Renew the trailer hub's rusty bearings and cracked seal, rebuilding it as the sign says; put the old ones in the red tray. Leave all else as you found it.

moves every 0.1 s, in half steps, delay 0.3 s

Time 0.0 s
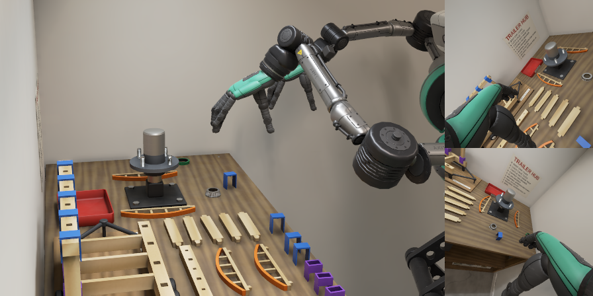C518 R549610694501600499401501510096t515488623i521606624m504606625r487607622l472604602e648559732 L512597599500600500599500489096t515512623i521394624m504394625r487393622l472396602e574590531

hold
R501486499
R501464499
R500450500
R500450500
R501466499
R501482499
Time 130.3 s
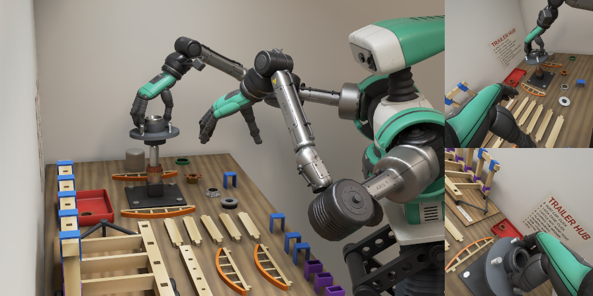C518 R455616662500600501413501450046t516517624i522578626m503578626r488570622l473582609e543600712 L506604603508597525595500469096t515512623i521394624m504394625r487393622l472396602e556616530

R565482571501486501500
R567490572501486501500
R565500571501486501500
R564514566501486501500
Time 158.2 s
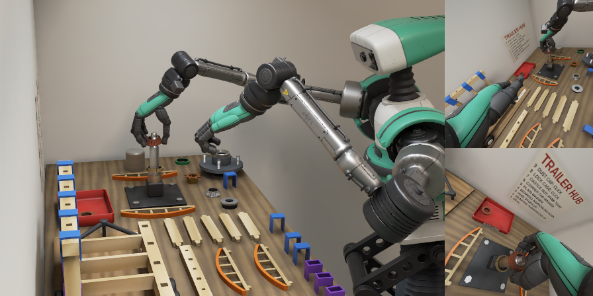C518 R455629663512599510401512497037t515522624i521574625m503573625r488569622l472571609e542598706 L505604576508597525595500469000t564404580i523420605m505416611r487422606l469431591e578608514

Ri499490499m501494499
hold
R500498500497500503500t502517496i500490498r500499500
R501498501492500512500m500494498
R504496501488500519500t502518496i500490498
R504496501486500520500
R504496501488500516500t502519496i499489498
R503498500
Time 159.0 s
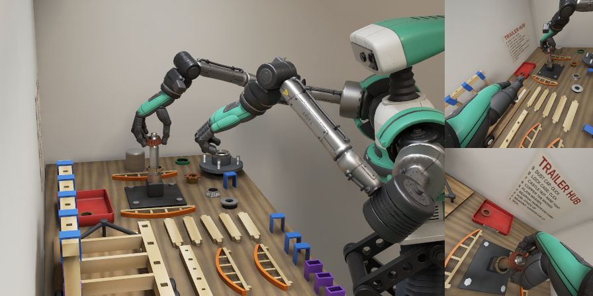C518 R455629663507600507400507497037t515522624i521574625m504573625r488568622l472570609e543599709 L505604576508597525595500469000t564404580i523420605m505416611r487422606l469431591e578608514

R503496500t501520495
R500488500
R500484500i500488497
R500482500t502520495m501493498
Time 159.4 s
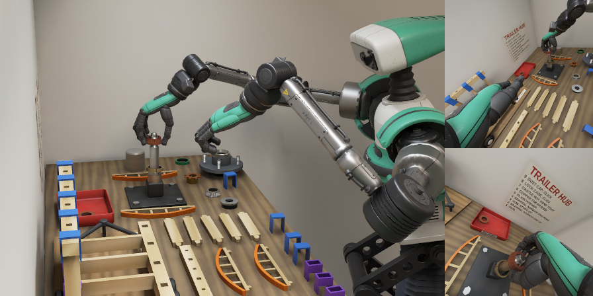C518 R455628663498600500400498496037t515522624i521574625m504573625r488568622l472570609e545602717 L505604576508597525595500469000t564404580i523420605m505416611r487422606l469431591e578608514

R501486499t502521494i499487497
R500490500
hold
hold
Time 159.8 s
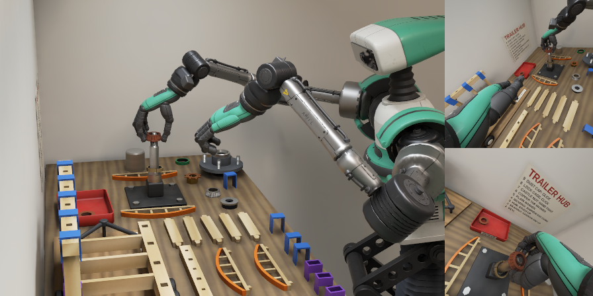C518 R455625663498600500400498496037t515522624i522574625m504573625r488568622l472570609e545601716 L505604576508597525595500469000t564404580i523420605m505416611r487422606l469431591e578608514

hold
Rt502519495i500488498
R503496500t502518496i500489498m500494498
R503482500t502517496
R501464501t502516496e501478496
R500454500e500470492
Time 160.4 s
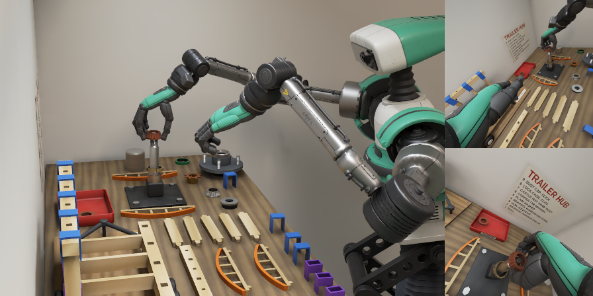C518 R455625663498600500400498496036t515522624i521574625m504573625r488568622l472570609e545601716 L505604576508597525595500469000t564404580i523420605m505416611r487422606l469431591e578608514

R501458499t501516497i499490498m500495499
R501474499
hold
Rt501515497m501495499
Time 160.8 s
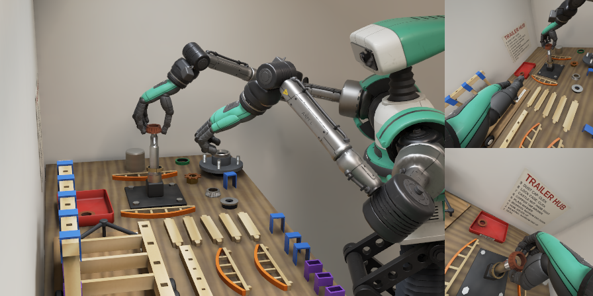C518 R455621663498600500400498496037t516522624i521574625m504573625r488568622l472570609e545597715 L505604576508597525595500469000t564404580i523420605m505416611r487422606l469431591e577608514

hold
hold
R500478500
R501456501
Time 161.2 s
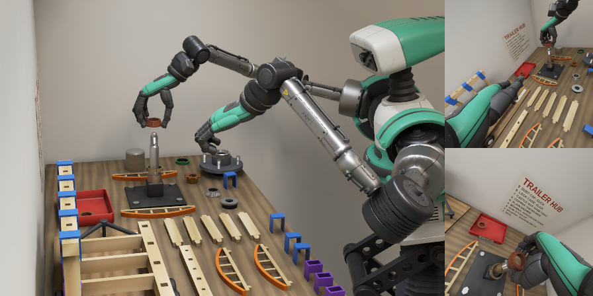C518 R455616663498600500400498496037t515522624i521575625m504573625r488568622l472570609e545596714 L505604576508597525595500469000t564404580i523420605m505416611r487422606l469431591e577609514

R503444500
R503452500
R500472500
R500488500
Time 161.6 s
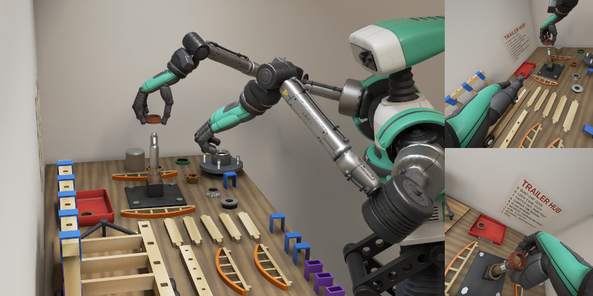C518 R455613663498600500400498497037t515522624i521575625m504573625r488568622l472570609e544594713 L505604576508597525595500469000t564404580i523420605m505416611r487422606l469431591e577609514

hold
hold
hold
B501502504
